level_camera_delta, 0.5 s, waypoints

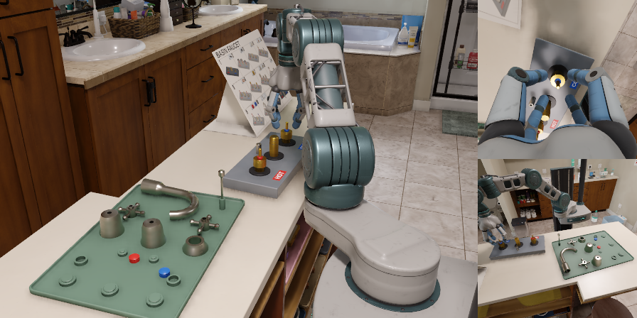R 135 480 1280, 0 100 0, 63 0 -77, 55, tips 0 -38 160, 39 0 161, 0 36 160, -39 0 161. Base. Camera 589, 0 43 90, 100 1 0

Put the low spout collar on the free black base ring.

R500500500500500500606t500444498i581500481m500557497r420500481 B500500500
